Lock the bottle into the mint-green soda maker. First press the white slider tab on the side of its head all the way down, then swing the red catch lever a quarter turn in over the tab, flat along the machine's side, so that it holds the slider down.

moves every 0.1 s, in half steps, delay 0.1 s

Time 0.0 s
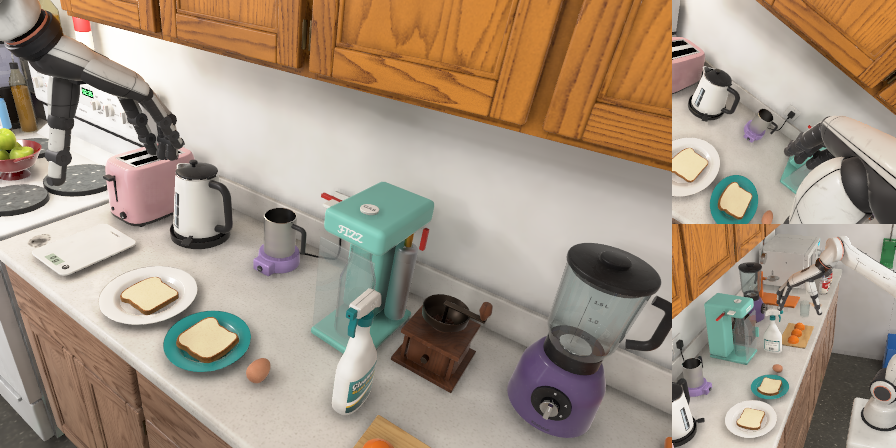C530 R419574418500600501557500582136t521485675i530648677m506649678r482650673l460647646e333558330

hold
R514504508500498496500
R537512521500492488500
R558522534500488484500
R575528545501484477500
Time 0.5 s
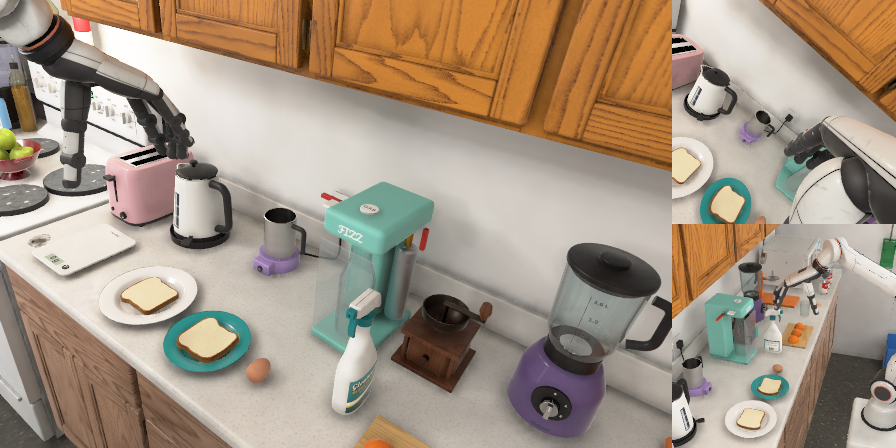C530 R424576421506600501554496584136t521484675i530648677m506649678r482650673l460647646e334557331

R584532554501482472500
R585530558502480471500
R583526559502480471500
R582526558504482470500
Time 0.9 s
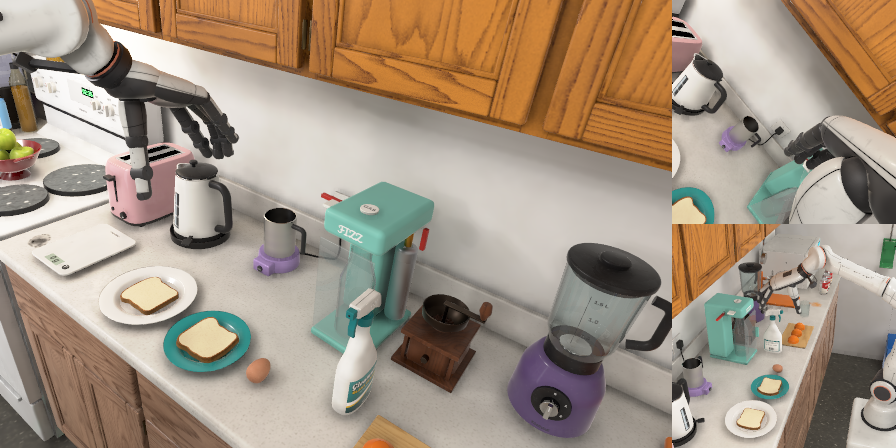C530 R440581432522598502542489590136t521484675i530649677m506649678r482650673l460647646e342555337

R581524560503480469500
R582524562503480469500
R581522565505480468500
R580522566505480468500
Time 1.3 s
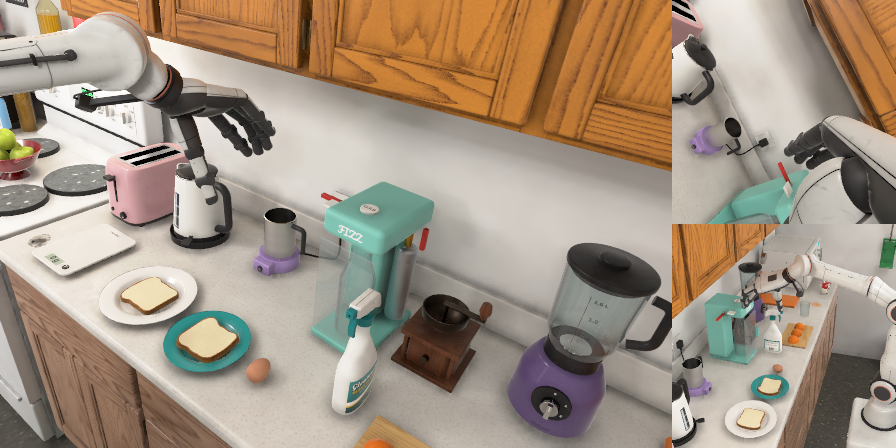C530 R462587448543590508523481595136t521484675i530649677m506649678r482650673l460647646e351554345

R576520568504478466500
R575520570504478466500
R573520571504478466500
R569518572502478467500
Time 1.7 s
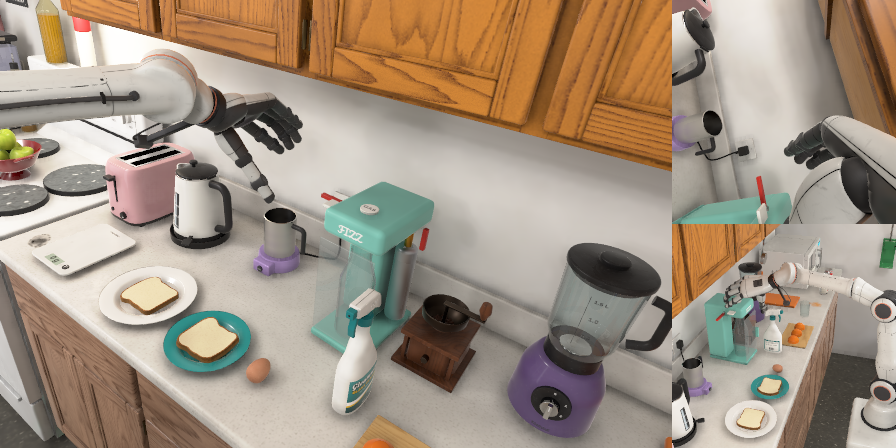C530 R479591464561577517502477597136t521484675i530649677m506649678r482650673l460647646e363555354

R561514565503480469500
R548512554504482475500
R529504532505488484500
R511498512
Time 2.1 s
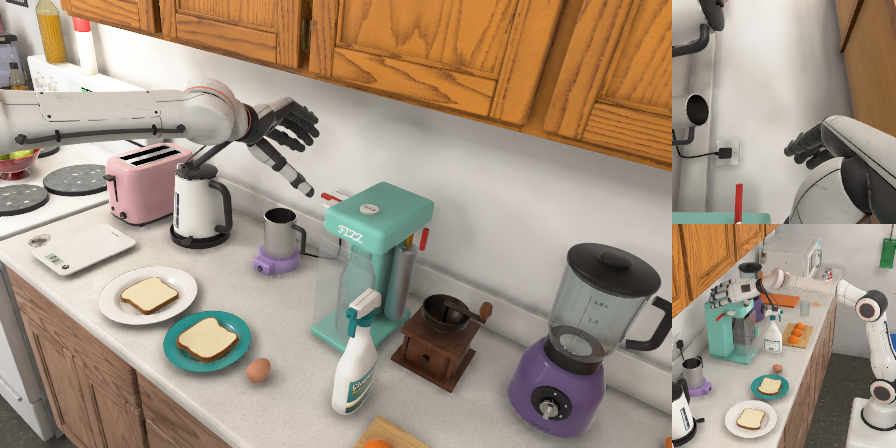C530 R492594478572565526485478596136t521484675i530649677m506649678r482650673l460647646e374559362

R500494500503498496500
hold
hold
R504508511
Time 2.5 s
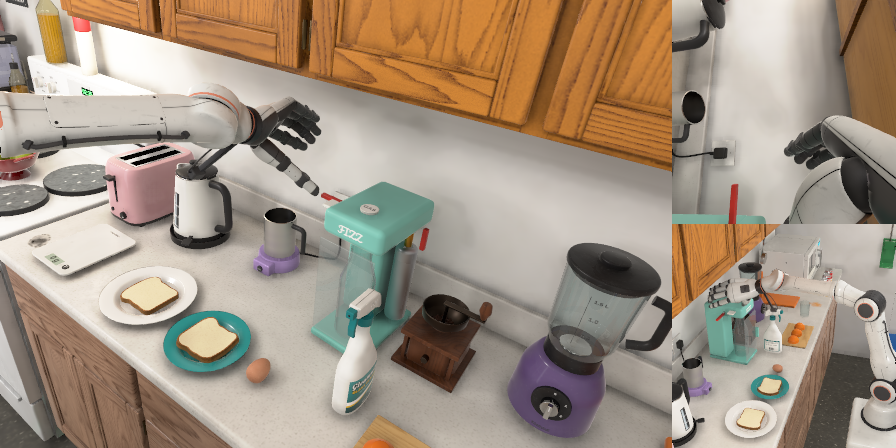C530 R493594478573563528483477596136t521484675i530649677m506649678r482650673l460647646e375559363

R513522532
R519532547
R522532548
R522522540
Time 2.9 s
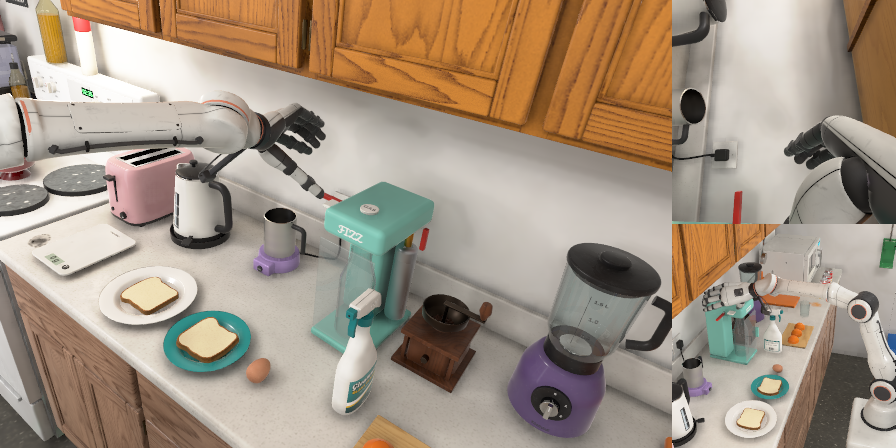C530 R496599486573563528483477596136t521484675i530649677m506649678r482650673l460647646e379562368

R525512534
R521510522
R514518513
R506522503
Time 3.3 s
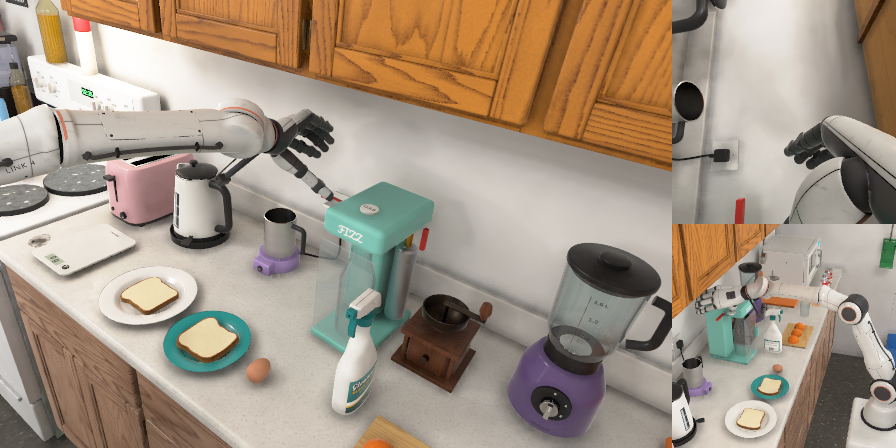C530 R501604493572563528483477596136t521484675i530649677m506649678r482650673l460647646e386566374

R502524499
R499526498
R499526498
R499522498
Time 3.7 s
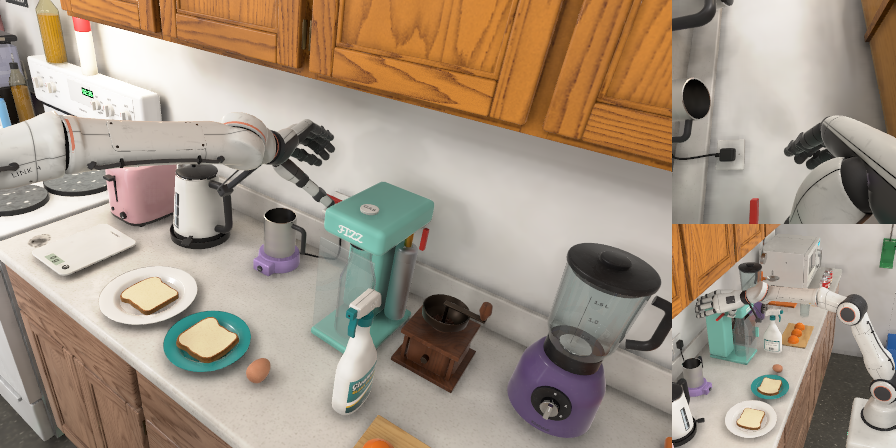C530 R502609493573563528483477596136t520484675i530649677m506649678r482650673l460647646e387567375

R499516498t502500500
R499508498t501500500
R499504498t503500500
Rt504500500
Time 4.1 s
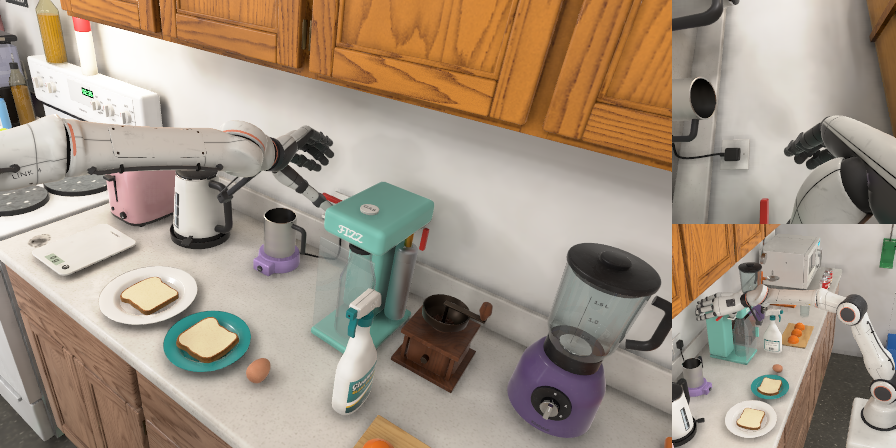C530 R502612493573562528483478596136t518484675i530649677m506649678r482650673l460647646e387567375

Rt505500501
Rt506500501
Rt507500500
R499490503t508500500
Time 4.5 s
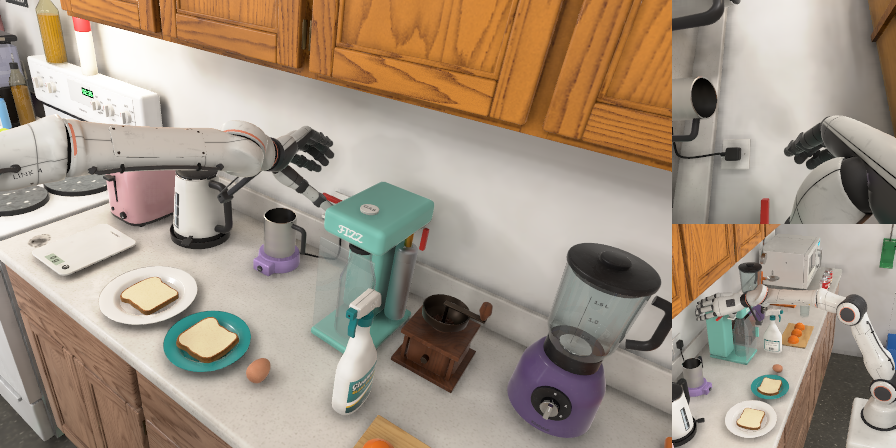C530 R502612493573562527483478596136t518485675i530649677m506649678r482650673l460647646e387567375

R496474509
R494466531t506500501
R496468550t500500501
R502482565t497500500
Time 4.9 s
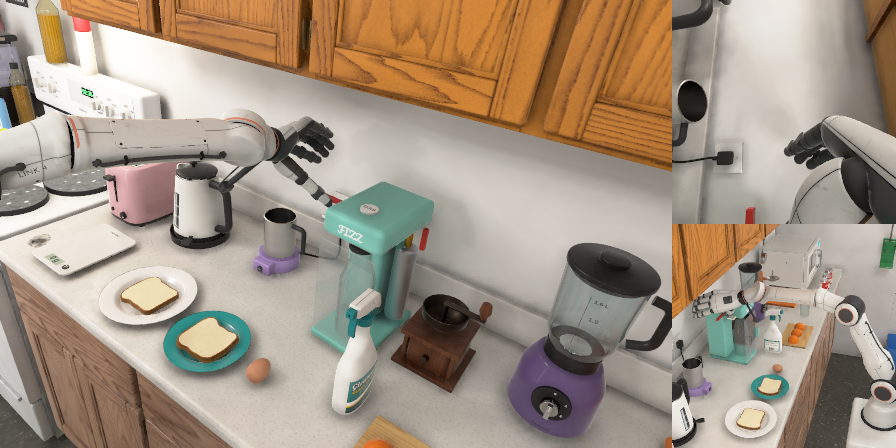C530 R501607498573563528483477596136t526484675i530649677m506649678r482650673l460647646e387568377

R509492570t496501500
R516500562
R518510545
R514516526
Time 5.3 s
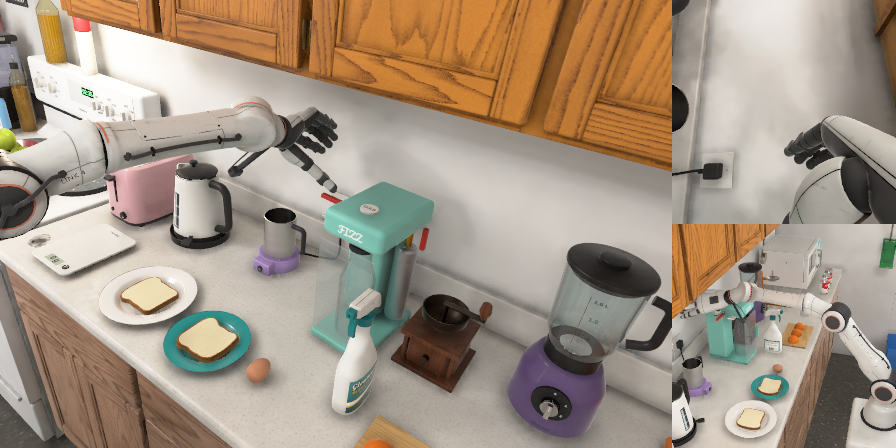C530 R504607512572563527484478596136t522485675i530649677m506649678r482650673l460647646e394577387

R505520513
R496516500
R487508489
R479500478
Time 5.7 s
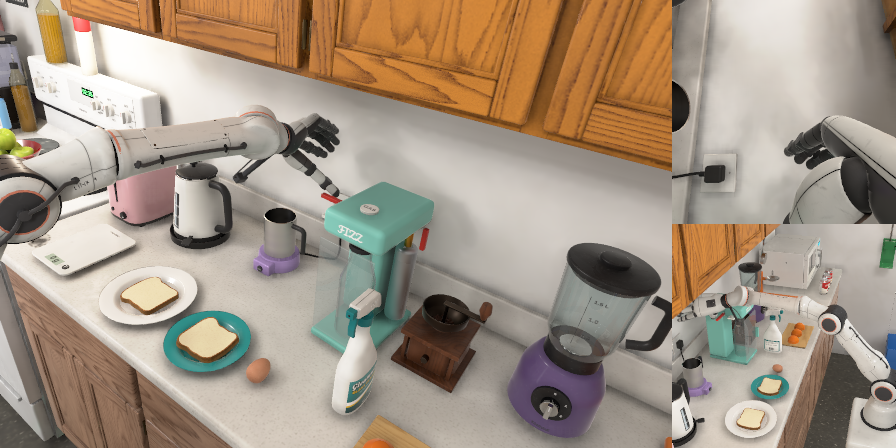C530 R505611515573563528483477596136t522485675i530649677m506649678r482650673l460647646e396580390

R471498472
R470498466t500499500
R473498463
R479496457
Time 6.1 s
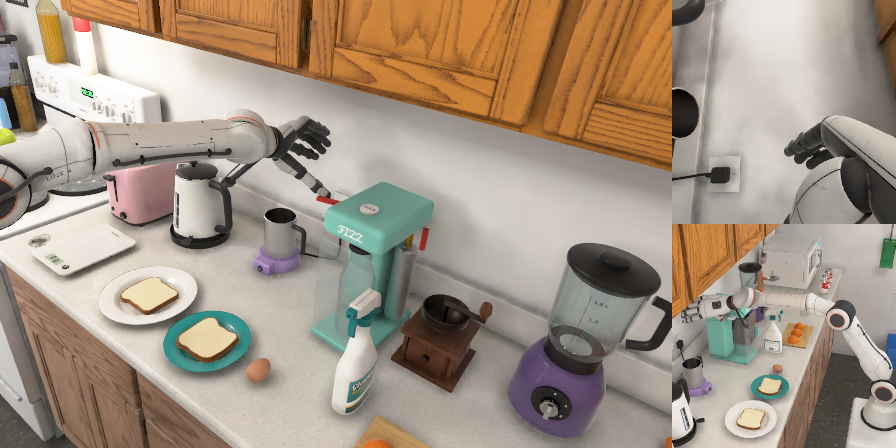C530 R499612509573562529482477596136t521486676i530649677m506649678r482650673l460647646e390574385

R485496456t501498499
R491496455
R497498454t500497499
R504500457
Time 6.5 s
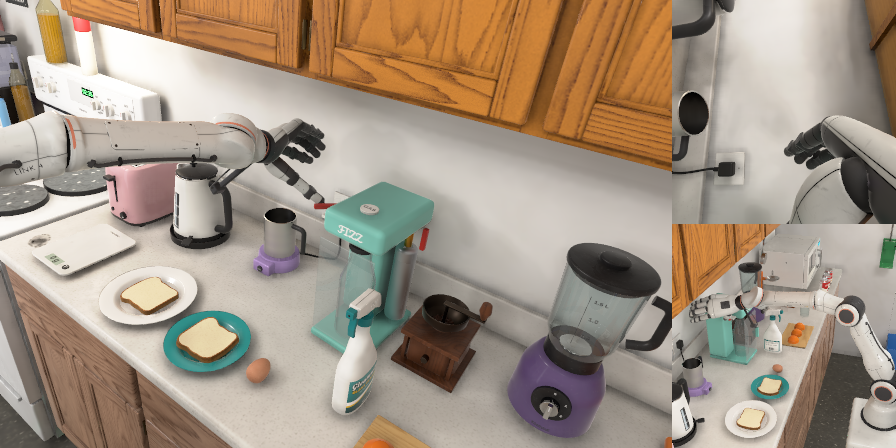C530 R496611500573562529482476596136t522485675i530649677m506649678r482650673l460647646e385568378

R507500462
R509500467
R511500474
R509500484
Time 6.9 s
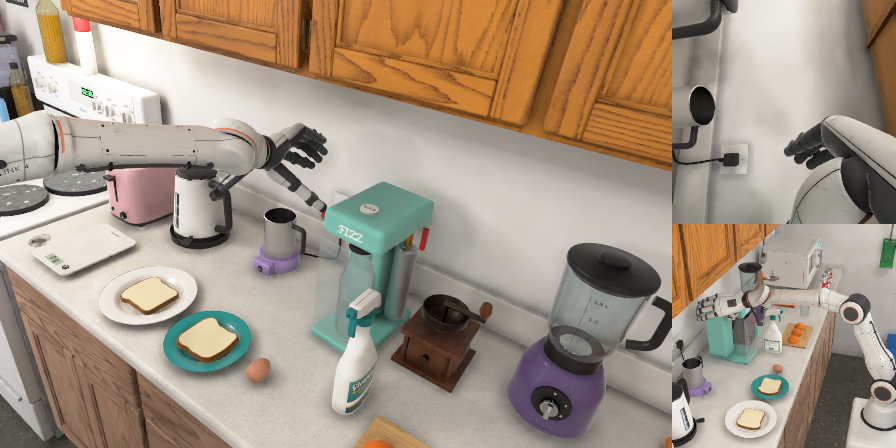C530 R498611492573562529482477596136t521484675i530649677m506649678r482650673l460647646e384565374

hold
Rt500498499
hold
hold
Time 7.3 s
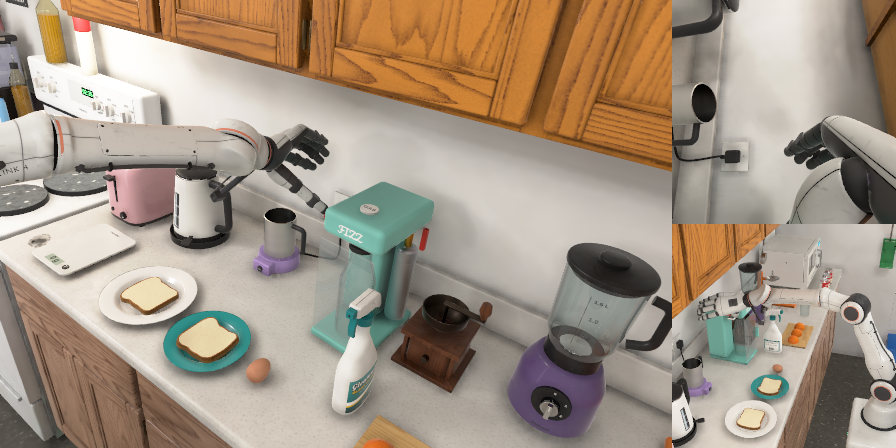C530 R499611491573562528483477596136t522485675i530649677m506649678r482650673l460647646e384565373

R501500497
hold
Rt501498499
R497498499t501499499
R484494504t501502500
R467484502t500503501
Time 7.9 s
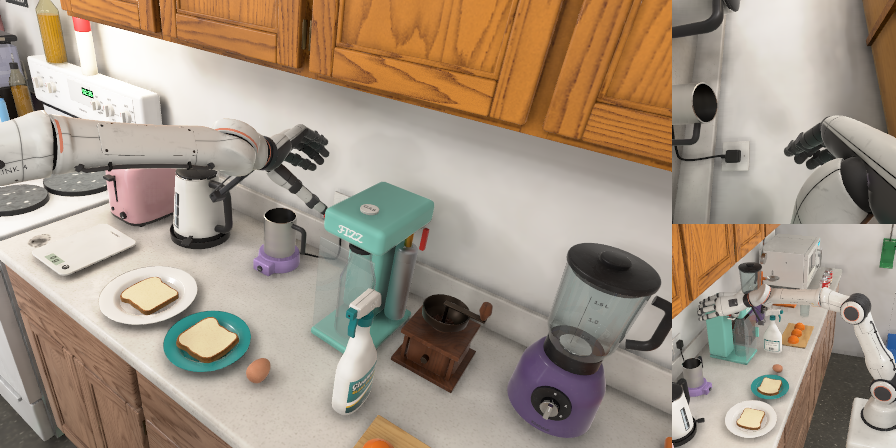C530 R498611491573563528483477596136t522485674i530649677m506649678r482650673l460647646e384565373

R452462483t500501502
R448448464t499499501
R455452459t499497500
R463464461
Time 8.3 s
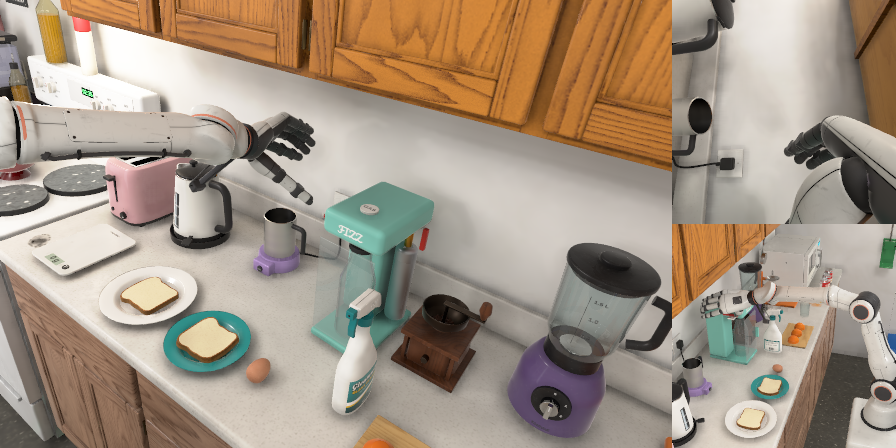C530 R489603487573562529482477596136t522485676i530649677m506649678r482650673l460647646e377561368

R465470462
R463466458
R455462452
R458466452
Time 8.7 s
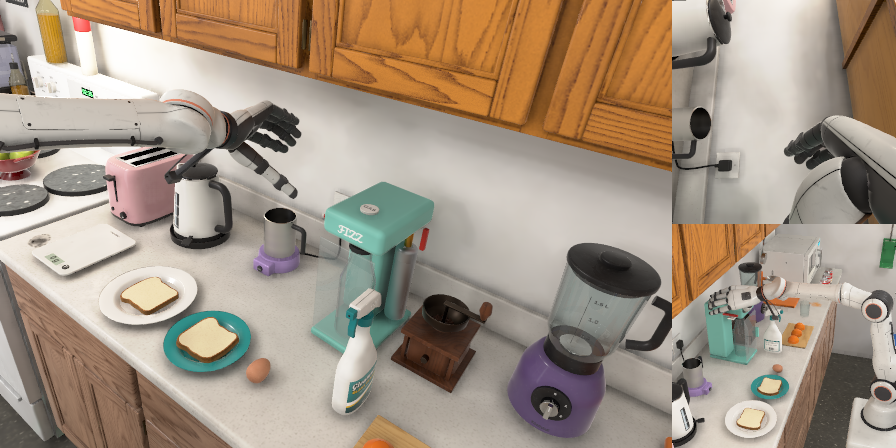C530 R481596479573562529482476596136t521484675i530649677m506649678r482650673l460647646e368557360

R477482471
hold
hold
hold
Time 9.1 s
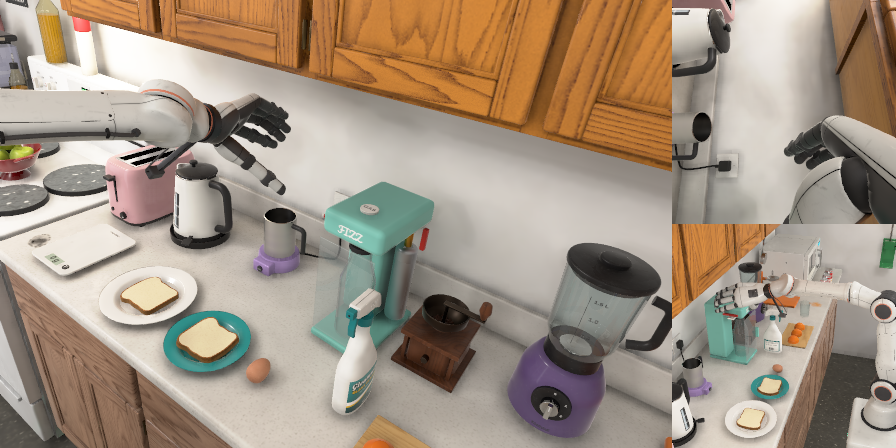C530 R476593474573562528483477596136t521484675i530649677m506649678r482650673l460647646e362555354

hold
hold
R498496496
R497494495
hold
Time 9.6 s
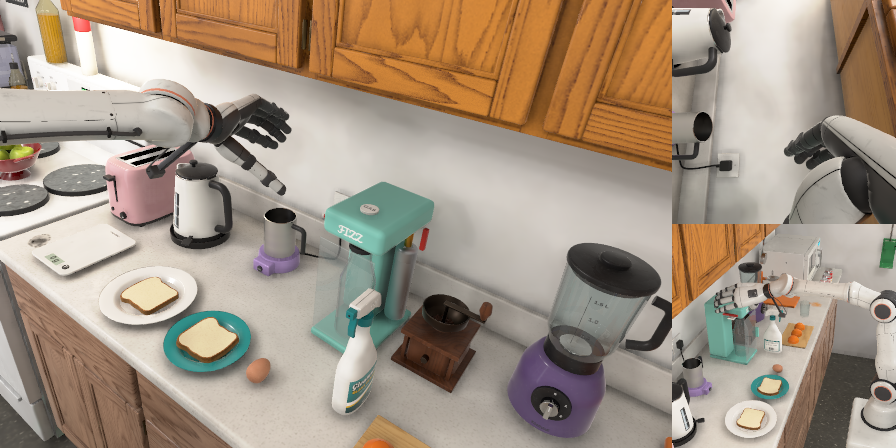C530 R477593474573563528483477596136t521484675i530649677m506649678r482650673l460647646e363555355

hold
R499500498
hold
hold
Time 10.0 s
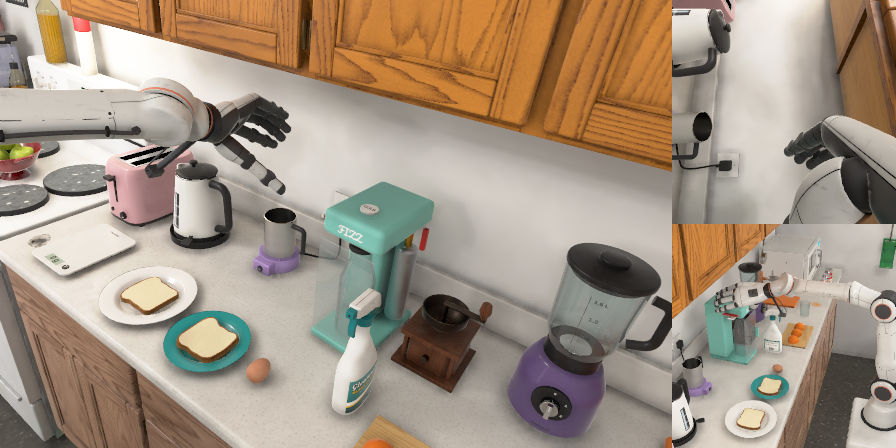C530 R476592474573562528483477596136t521484675i530649677m506649678r482650673l460647646e362555354

hold
hold
hold
hold
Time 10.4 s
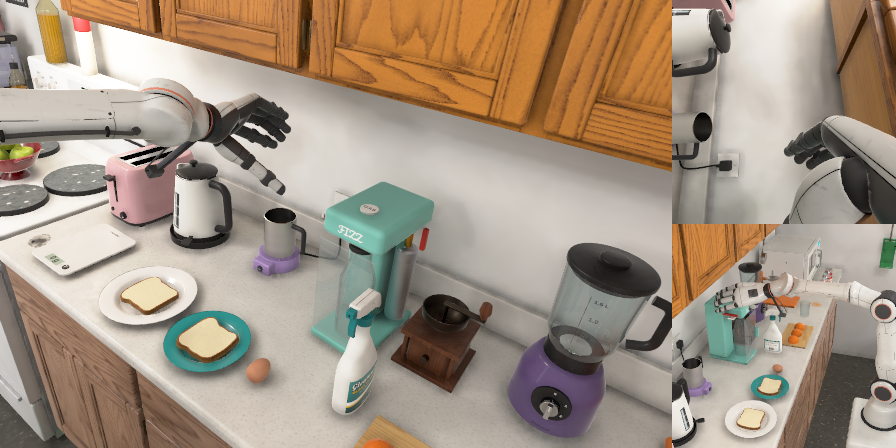C530 R476592474573562528483477596136t521484675i530649677m506649678r482650673l460647646e362555354

hold
hold
hold
hold
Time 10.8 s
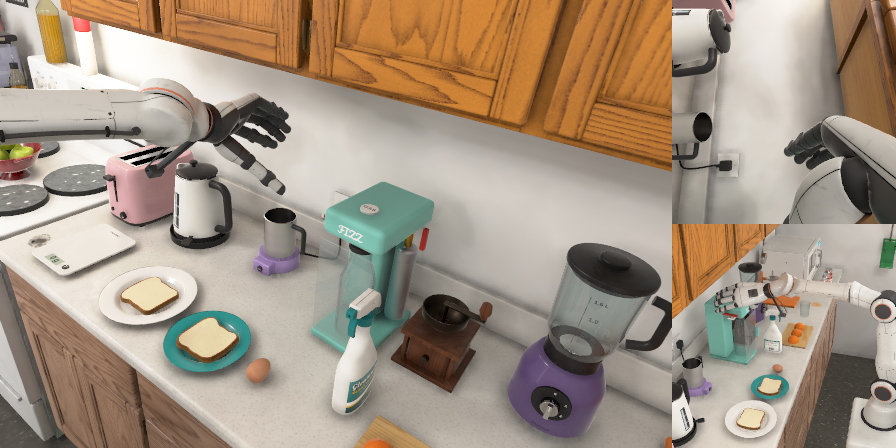C530 R476592474573562528483477596136t521484675i530649677m506649678r482650673l460647646e362555354

done
